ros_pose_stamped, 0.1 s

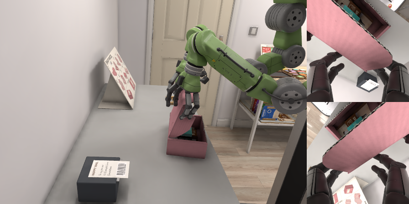R 492 -128 188, 21 2 -98, 64 75 15, 72, tips 18 -45 146, 18 43 147, -18 44 147, -18 -44 146. L 508 42 188, 20 -5 -98, -51 85 -15, 72, tips 18 45 147, 18 -43 146, -18 -44 147, -18 43 147. Base. Camera 615 801 543, -1 -92 -40, -100 -1 6
right_pose: {position: {x: 0.4924, y: -0.1277, z: 0.1877}, orientation: {x: 0.351, y: 0.930, z: 0.044, w: 0.096}}
right_gripper: {position: 0.0725}
right_thumb: {thumb_x: 0.0183, thumb_y: -0.0453, thumb_z: 0.1463}
right_index: {index_x: 0.0184, index_y: 0.0432, index_z: 0.1465}
right_middle: {middle_x: -0.0184, middle_y: 0.0435, middle_z: 0.1468}
right_ring: {ring_x: -0.0184, ring_y: -0.0442, ring_z: 0.1462}
left_pose: {position: {x: 0.5076, y: 0.0422, z: 0.1879}, orientation: {x: -0.271, y: 0.957, z: -0.053, w: 0.091}}
left_gripper: {position: 0.0723}
left_thumb: {thumb_x: 0.0178, thumb_y: 0.0451, thumb_z: 0.1468}
left_index: {index_x: 0.0184, index_y: -0.0432, index_z: 0.1465}
left_middle: {middle_x: -0.0184, middle_y: -0.0435, middle_z: 0.1469}
left_ring: {ring_x: -0.0184, ring_y: 0.0433, ring_z: 0.1465}
base: {forward: 0.0000, left: 0.0000, turn_left: 0.000}

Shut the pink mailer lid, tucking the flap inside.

right_pose: {position: {x: 0.4872, y: -0.1233, z: 0.1831}, orientation: {x: 0.351, y: 0.928, z: 0.058, w: 0.110}}
right_gripper: {position: 0.0700}
right_thumb: {thumb_x: 0.0183, thumb_y: -0.0423, thumb_z: 0.1473}
right_middle: {middle_x: -0.0184, middle_y: 0.0432, middle_z: 0.1460}
right_ring: {ring_x: -0.0184, ring_y: -0.0443, ring_z: 0.1467}
left_pose: {position: {x: 0.5021, y: 0.0397, z: 0.1833}, orientation: {x: -0.267, y: 0.956, z: -0.065, w: 0.103}}
left_gripper: {position: 0.0703}
left_thumb: {thumb_x: 0.0178, thumb_y: 0.0427, thumb_z: 0.1468}
left_index: {index_x: 0.0184, index_y: -0.0435, index_z: 0.1465}
left_middle: {middle_x: -0.0184, middle_y: -0.0439, middle_z: 0.1469}
left_ring: {ring_x: -0.0184, ring_y: 0.0431, ring_z: 0.1465}
base: {forward: 0.0000, left: 0.0001, turn_left: 0.000}
